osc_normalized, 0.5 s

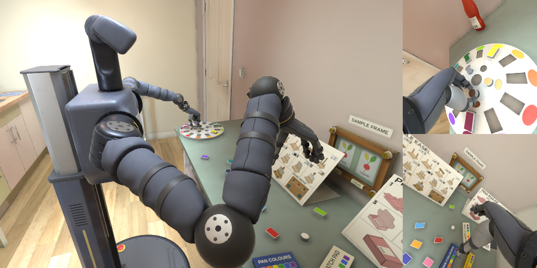R 521 -282 291, 0 0 -100, 100 0 0, 96, tips 15 -12 123, 21 106 124, 4 106 125, -13 107 122, -28 104 102. L 448 641 44, 0 0 -100, -99 -15 0, 10, tips 15 -29 124, 15 -63 126, 7 -45 63, -10 -43 56, -22 -42 51. Base. Camera 158 -736 604, 21 89 -41, 97 -24 -2

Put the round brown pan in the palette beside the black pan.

[0.000, 0.000, 0.000, 0.000, 0.000, 0.000, -1.00, 0.000, 0.000, 0.000, 0.000, 0.000, 0.000, 0.000, 0.000, 0.000, 0.000, 0.000, 0.000, 0.000, 0.000, 0.000, 0.008, 0.002, -0.057, 0.000, 0.000, 0.000, 1.00, 0.000, 0.000, 0.000, 0.000, 0.000, 0.000, 0.000, 0.000, 0.000, 0.000, 0.000, 0.000, 0.000, 0.000, 0.000, 0.000, 0.000, 0.000]
